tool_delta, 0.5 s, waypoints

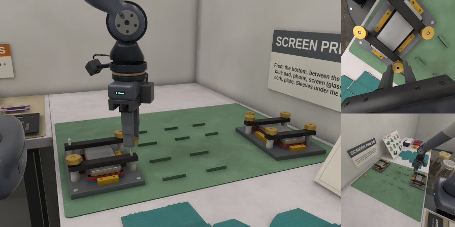R -77 235 565, 0 100 0, 16 0 99, 26. Base. Camera 320, 0 31 95, 100 -1 0

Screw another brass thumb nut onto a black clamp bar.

R501501509500500500497 B500500500
